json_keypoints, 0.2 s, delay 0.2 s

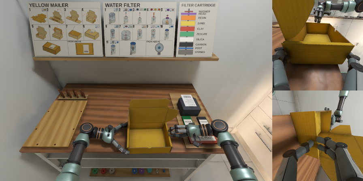R 487 -194 938, 13 91 -39, -1 39 92, 8, tips 0 -20 146, 12 5 143, -12 6 143. L 481 43 899, 0 -96 -28, -100 0 0, 126, tips 0 84 140, 12 -81 142, -12 -80 142. Base. Head 0 41. Camera 138 0 1562, 75 0 -66, 0 -100 0
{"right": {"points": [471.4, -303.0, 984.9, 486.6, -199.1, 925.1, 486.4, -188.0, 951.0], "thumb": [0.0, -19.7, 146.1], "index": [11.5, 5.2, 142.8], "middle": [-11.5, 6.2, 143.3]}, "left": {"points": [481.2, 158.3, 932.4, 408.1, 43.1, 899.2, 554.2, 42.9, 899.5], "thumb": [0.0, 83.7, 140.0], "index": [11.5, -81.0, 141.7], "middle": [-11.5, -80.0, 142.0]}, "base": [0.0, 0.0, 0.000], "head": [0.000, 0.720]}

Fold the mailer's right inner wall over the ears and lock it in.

{"right": {"points": [471.2, -302.1, 988.2, 485.5, -199.8, 924.6, 485.1, -185.7, 956.9], "thumb": [0.0, -18.6, 145.9], "index": [11.5, 13.5, 145.9], "middle": [-11.5, 16.8, 146.5]}, "left": {"points": [480.9, 157.2, 932.4, 406.7, 42.7, 899.1, 552.8, 41.2, 899.4], "thumb": [0.0, 55.0, 149.4], "index": [11.5, -58.1, 149.6], "middle": [-11.5, -56.0, 149.5]}, "base": [0.1, -0.2, 0.000]}
